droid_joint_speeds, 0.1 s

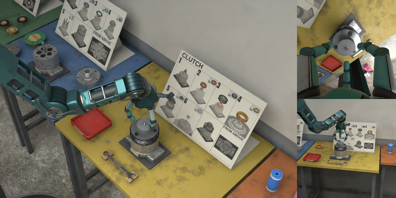R joints 1 28 82 31 -84 132, 570 44 1004, -1 0 -100, -63 -78 0, 69, tips 0 -47 152, 36 21 152, -35 20 152. Torso joints 830. Camera 443 -976 2177, 10 69 -72, 99 -14 0

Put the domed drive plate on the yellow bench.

[0.00, -0.01, 0.04, 0.00, -0.01, 0.01, 0.47, 0.000, 0.000, 0.000, 0.000, 0.000, 0.000, 0.000, 0.000, 0.000, 0.000]
